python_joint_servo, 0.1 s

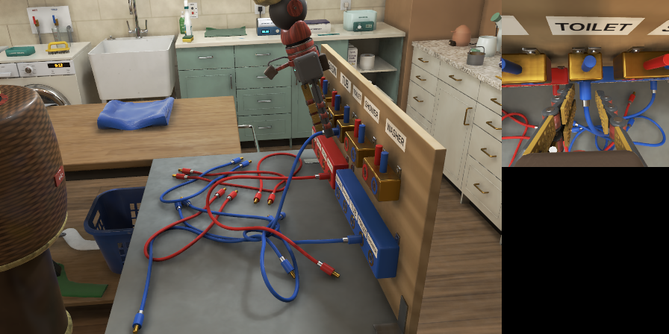R joints -3 49 11 73 -16 30 16, 834 9 268, 30 -12 -94, -1 -99 12, 31. Torso joints 484. Base. Camera 593 -995 664, 5 90 -44, 100 -8 -4
arm.servo_j([-0.057, 0.849, 0.197, 1.281, -0.277, 0.519, 0.271])
arm.gripper.move(0.031)
torso.move(0.484)
base.move(0.000, 0.000, 0.000)

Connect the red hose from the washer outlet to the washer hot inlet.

arm.servo_j([-0.057, 0.846, 0.198, 1.284, -0.278, 0.517, 0.273])
